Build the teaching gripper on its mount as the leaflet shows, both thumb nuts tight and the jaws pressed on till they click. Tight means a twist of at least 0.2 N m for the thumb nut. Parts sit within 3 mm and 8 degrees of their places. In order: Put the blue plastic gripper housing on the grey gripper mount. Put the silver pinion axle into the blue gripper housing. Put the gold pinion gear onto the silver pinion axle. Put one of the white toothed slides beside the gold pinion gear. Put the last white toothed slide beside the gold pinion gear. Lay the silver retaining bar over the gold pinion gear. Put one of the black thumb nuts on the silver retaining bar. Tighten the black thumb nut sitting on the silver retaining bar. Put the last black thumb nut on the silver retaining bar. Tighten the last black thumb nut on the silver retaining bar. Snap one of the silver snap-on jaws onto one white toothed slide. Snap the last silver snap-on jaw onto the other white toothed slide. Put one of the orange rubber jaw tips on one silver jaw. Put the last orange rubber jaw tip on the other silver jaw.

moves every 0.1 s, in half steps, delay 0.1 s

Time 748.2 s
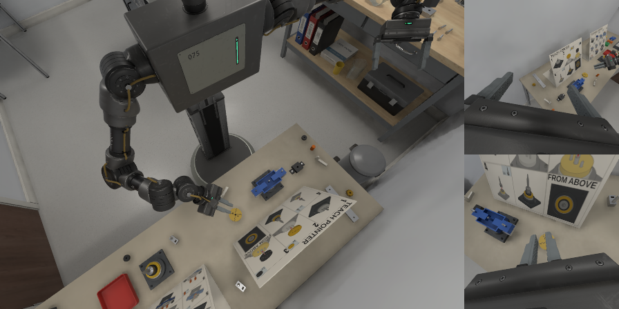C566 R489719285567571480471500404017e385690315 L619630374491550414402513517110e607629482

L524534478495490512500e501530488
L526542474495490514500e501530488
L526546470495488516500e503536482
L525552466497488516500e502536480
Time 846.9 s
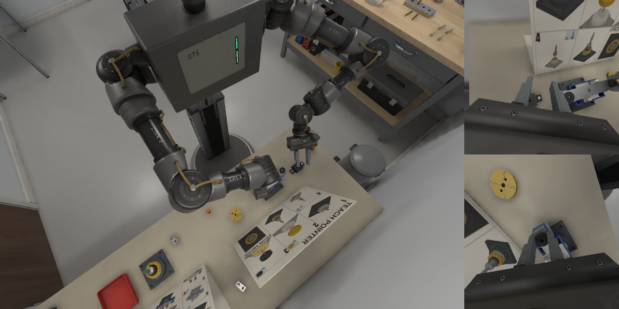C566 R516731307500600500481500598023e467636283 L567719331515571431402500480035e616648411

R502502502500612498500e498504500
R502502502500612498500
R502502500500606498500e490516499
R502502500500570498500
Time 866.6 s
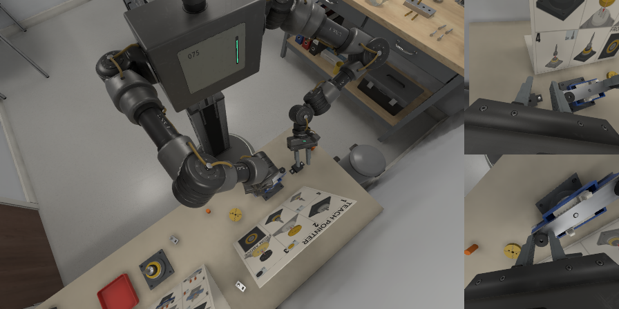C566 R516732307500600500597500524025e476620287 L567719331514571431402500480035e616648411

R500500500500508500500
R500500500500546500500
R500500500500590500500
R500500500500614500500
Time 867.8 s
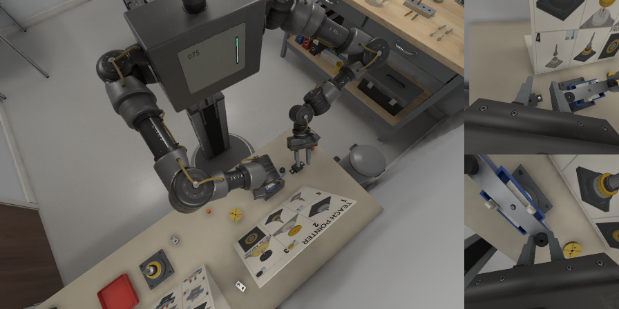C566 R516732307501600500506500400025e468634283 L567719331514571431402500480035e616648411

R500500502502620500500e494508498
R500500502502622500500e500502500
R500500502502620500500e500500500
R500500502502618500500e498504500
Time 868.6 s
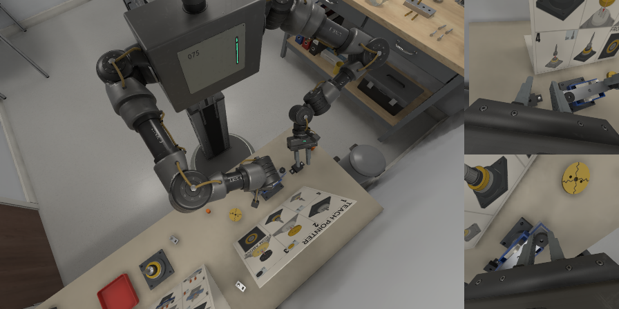C566 R516732307500600499400500505025e467637284 L567719331514571431402500480035e616648411

R500500502502620498500e498500498
R500500502502622498500e496502498
R500500502500622500500e500500500
R500498502500620500500e502496500
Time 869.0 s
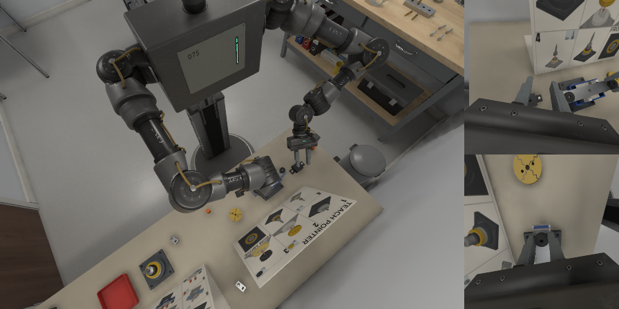C566 R516732307500600500436500577025e467637284 L567719331514571431402500480035e616648411

R500498502500620500500e500500500
R502498502502620498500e498498498
R502498502502620498500e498500498
R502498502502620500500
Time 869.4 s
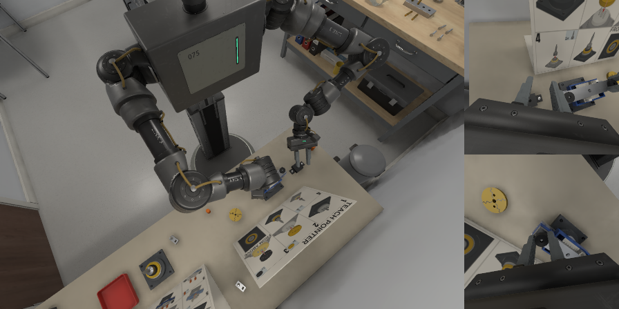C566 R516732307500600500515500599025e467637284 L567719331514571431402500480035e616648411

R500498502502612500500
R500498502500574500500
hold
hold
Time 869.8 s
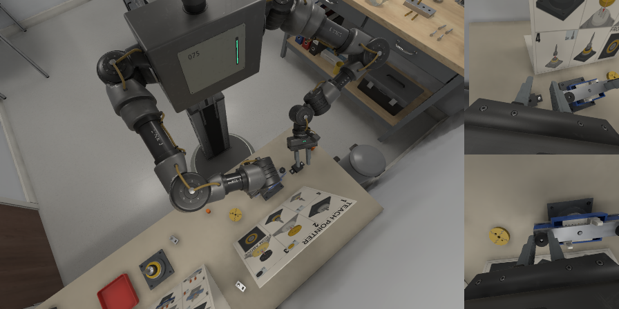C566 R516732307500600500574500568025e466641284 L567719331514571431402500480035e616648411

hold
hold
R500498500500500498510
R500498500500500498508
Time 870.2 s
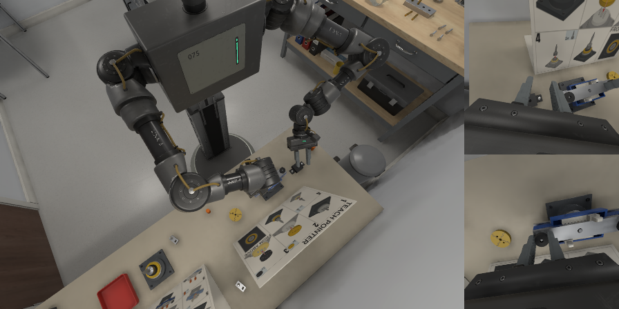C566 R516732307500600500578500562025e465641284 L567719331514571431402500480035e616648411

hold
R500500500
R500502500500474500500e506486500
R500502500500430502500
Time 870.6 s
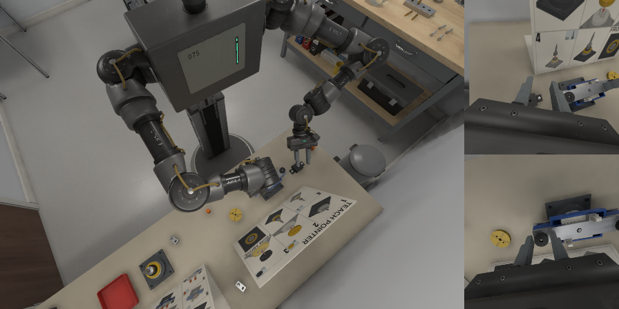C566 R516732307501600500578500562033e465641284 L567719331514571431402500480035e616648411

R500500500500396500500
R500500500500382500500
R500500500500380500500
R498500500498380500500e518466503
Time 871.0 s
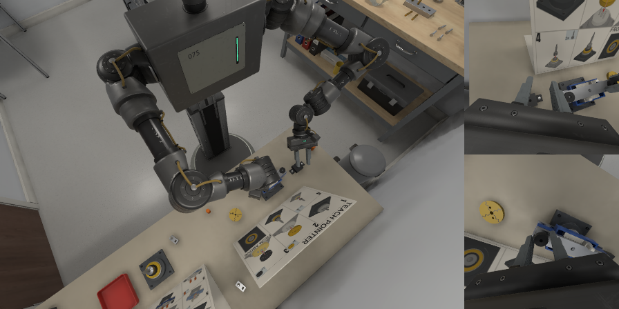C566 R516732307501600500518500598033e467637283 L567719331514571431402500480035e616648411

R500498500498378500500
R500498500500378500500
R500500500500380500500
R500500500500380500500e519464507
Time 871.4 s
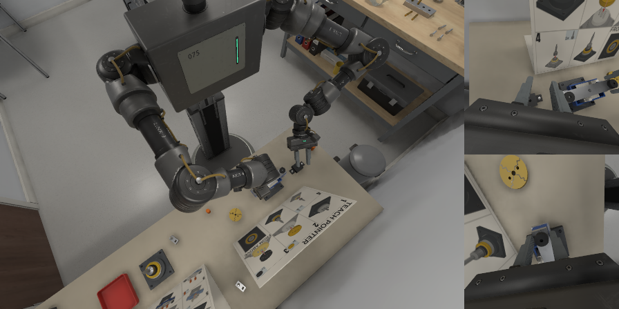C566 R516732307500600500439500579033e470630284 L567719331514571431402500480035e616648411

R500500500500380500500
R500498500500382500500
R500498502500380500500e506488504
R498500500498380500500e496502498
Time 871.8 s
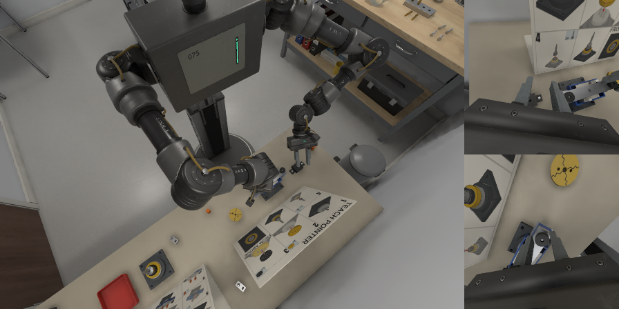C566 R516732307500600500400500508033e474624285 L567719331514571431402500480035e616648411

R498500498498380500500
R498500500500378500500e500500500
R500498500500378500500e498502498
R500500500500380500500e500502500
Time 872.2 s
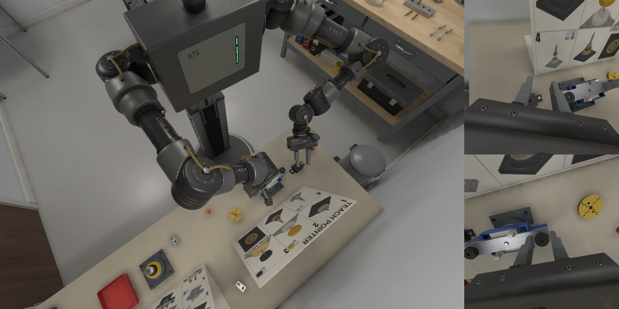C566 R516732307500600500427500431033e474623286 L567719331514571431402500480035e616648412

R500500500500382500500e500502500
R500500500500380500500e500498500
R500500500500380500500e500502500
R500498500500378498500e498500498
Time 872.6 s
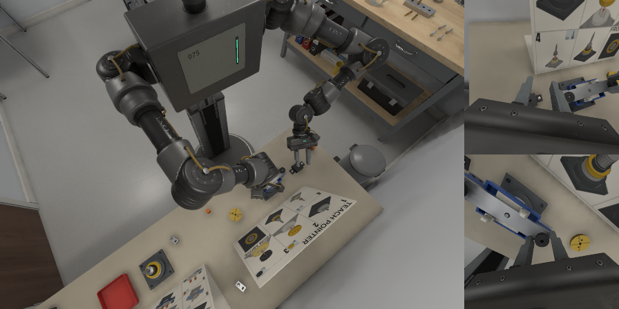C566 R516732307500600500502500400033e474624286 L567719331514571431402500480035e616648412

R500500500500378498500e498500498
R498500500500380500500e498504498
R500500500498380500500
R500500500500380500500e500502500
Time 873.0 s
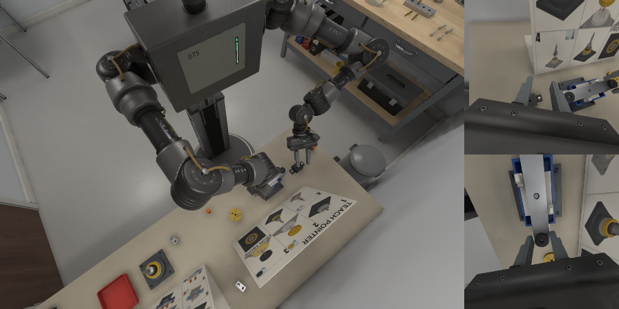C566 R516732307500600500576500435033e474624285 L567719331514571431402500480035e616648412

R500498500500380500500
R498500500500380500500
R500500500498404500500
R500500500500450500500
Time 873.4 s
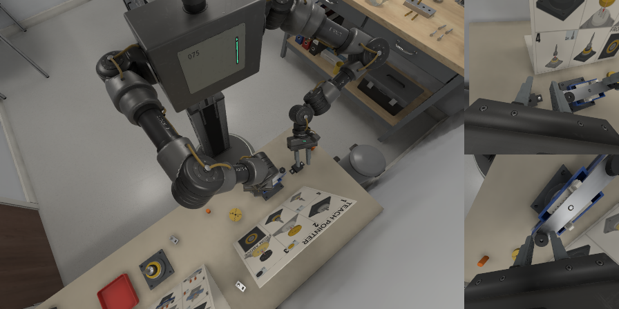C566 R516732307501600500599499511033e475621286 L567719331514571431402500480035e616648412

hold
R500500498500498500500
R500500500500500500467
hold
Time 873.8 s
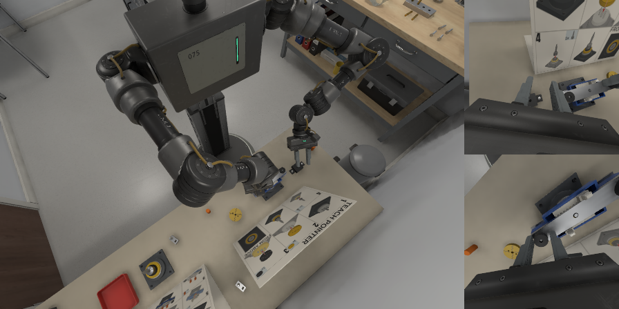C566 R516732307501600500597499524033e476620287 L567719331514571431402500480035e616648412

hold
hold
hold
hold
R500500500500524500500
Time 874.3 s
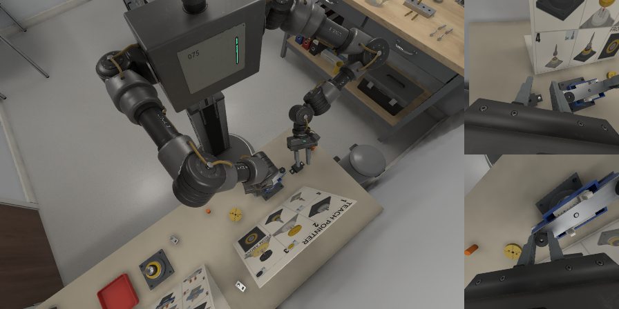C566 R516732307500600500597500524024e476620287 L567719331514571431402500480035e616648412

R500500500500568500500
R500500500500600500500
R500500500500614500500
R500500500500616500500
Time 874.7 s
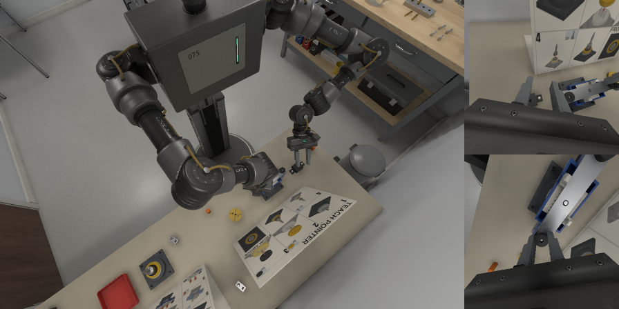C566 R516732307500600500597500476024e474623286 L567719331514571431402500480035e616648412

R500500502500618498500
R500500502500616498500
R500500502502616498500
R500500502502618500500
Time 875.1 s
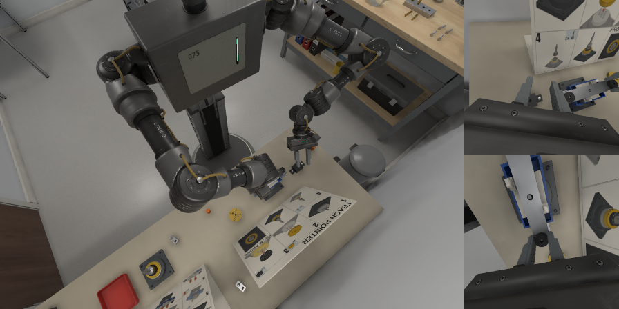C566 R516732307500600500549499413024e470629284 L567719331514571431402500480035e616648412

R500500502502618500500
R500500502502616500500
R500500502500616500500
R500500502500616500500e494514500
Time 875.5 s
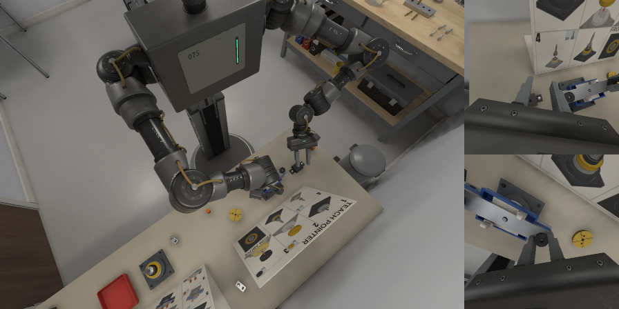C566 R516732307500600500470500404024e467636284 L567719331514571431402500480035e616648412

R500500502502616500500e498504500
R500500502502616500500e500498500
R500500502500616498500e498498498
R500500502500616498500e498500498
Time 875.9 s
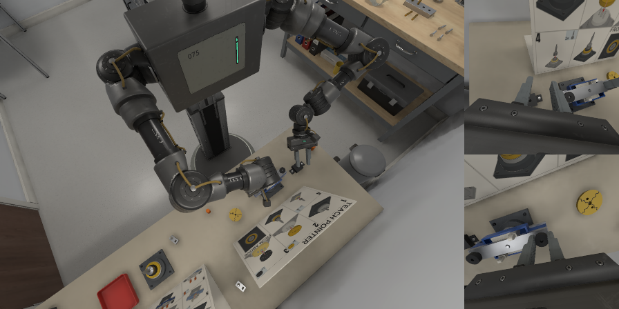C566 R516732307500600500410500456024e467638284 L567719331515571431402500480035e616648412

R500498502500616500500e500500500
R500498502502618500500e500500500
R500498502502616500500e496502498
R500498502502608500500e498504500
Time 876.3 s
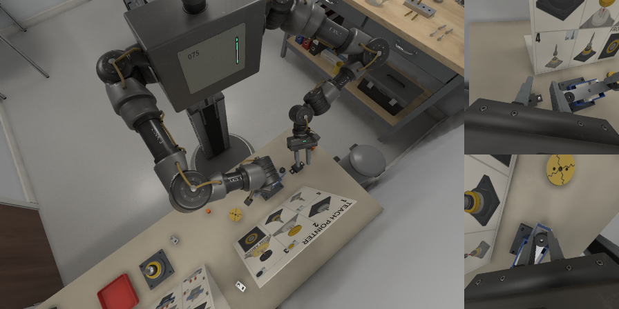C566 R516732307500600500406500534024e467638284 L567719331514571431402500480035e616648412

R500498502502592500500e502496500
R500498502502572500500
R500498502500552500500
R500498500500534500500
